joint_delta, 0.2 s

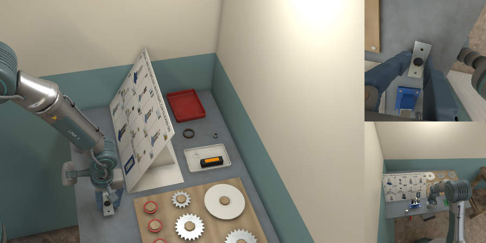R joints -21 41 113 0 32 -91, 472 165 23, -10 -4 -99, -92 -38 11, 31. Torso joints 244. Base. Camera 766 -479 1145, -6 68 -73, 99 13 4

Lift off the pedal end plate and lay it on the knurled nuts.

R500510499501492499494 B500500500
